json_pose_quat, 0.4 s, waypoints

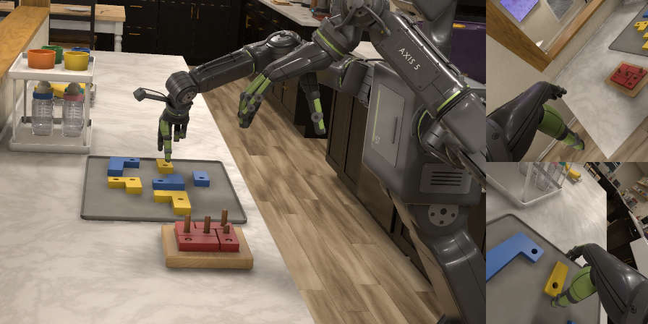R 519 -493 972, 1 1 -100, 5 -100 -1, 89, tips 15 -5 125, 23 99 125, 6 99 125, -10 40 66, -22 39 59. L 403 346 1265, 0 0 -100, -96 29 0, 96, tips 15 12 123, 21 -106 124, 4 -106 125, -13 -107 122, -28 -104 102. Base. Camera 687 1575 1555, -17 -95 -28, -98 15 9
{"right": {"position": [0.519, -0.493, 0.972], "rotation": [0.003, -1.000, -0.024, -0.004], "gripper": 0.089, "thumb": [0.015, -0.005, 0.125], "index": [0.023, 0.099, 0.125], "middle": [0.006, 0.099, 0.125], "ring": [-0.010, 0.040, 0.066], "little": [-0.022, 0.039, 0.059]}, "left": {"position": [0.403, 0.346, 1.265], "rotation": [0.001, 0.594, -0.804, 0.002], "gripper": 0.096, "thumb": [0.015, 0.012, 0.123], "index": [0.021, -0.106, 0.124], "middle": [0.004, -0.106, 0.125], "ring": [-0.013, -0.107, 0.122], "little": [-0.028, -0.104, 0.102]}, "base": [0.000, 0.000, 0.000]}

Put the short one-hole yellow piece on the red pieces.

{"right": {"position": [0.520, -0.491, 0.944], "rotation": [0.001, -1.000, -0.023, -0.006], "thumb": [0.015, -0.005, 0.124], "little": [-0.021, 0.039, 0.059]}, "left": {"position": [0.402, 0.346, 1.265]}}
